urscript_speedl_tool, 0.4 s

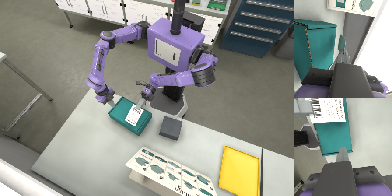R -229 789 426, 22 97 -14, -53 0 -85, 0. L -72 805 413, -54 26 -80, -15 -97 -21, 0. Base. Camera 958, -2 86 51, 100 2 0

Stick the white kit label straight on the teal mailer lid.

speedl(in_tool([0.000, 0.000, 0.000, 0.00, 0.00, 0.00]), a=5) # right
rq_move(255) # right
speedl(in_tool([-0.077, -0.030, 0.004, 0.00, 0.00, 0.00]), a=5) # left
rq_move(247) # left
set_base([0.000, 0.000, 0.000])
